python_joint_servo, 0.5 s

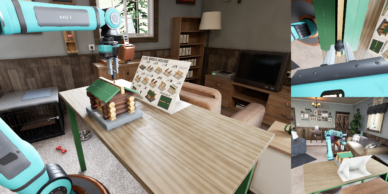R joints -9 -21 110 0 92 84, 428 57 247, 0 0 -100, 97 26 0, 26. Camera 77 -614 405, 59 72 -37, 77 -64 -2
arm.servo_j([-0.155, -0.374, 1.914, 0.000, 1.604, 1.464])
arm.gripper.move(0.026)

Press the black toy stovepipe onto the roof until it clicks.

arm.servo_j([-0.151, -0.373, 1.919, 0.000, 1.599, 1.460])
arm.gripper.move(0.020)
